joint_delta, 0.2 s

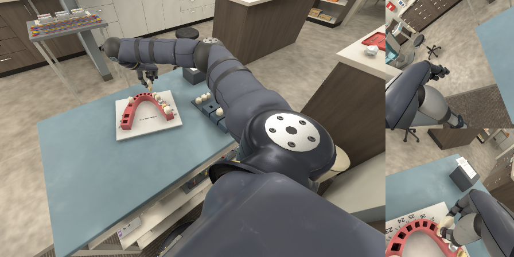R joints 85 42 -89 68 54 -101 111, 634 -412 124, -1 0 -100, 6 -100 0, 9, tips 15 29 124, 15 61 125, 7 45 63, -10 42 56, -22 42 51. L joints 88 61 -55 127 75 -100 59, 461 241 310, 0 0 -100, -100 0 0, 96, tips 15 12 123, 21 -106 124, 4 -106 125, -13 -107 122, -28 -104 102. Torso joints 718. Base. Head -52 52. Camera 98 -58 562, 38 -48 -79, -78 -62 0

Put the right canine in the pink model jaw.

R492499484499504520514491t501510498i501491497m500500500r500500500l500500500 L501500501498502500499500 T499 B500500500
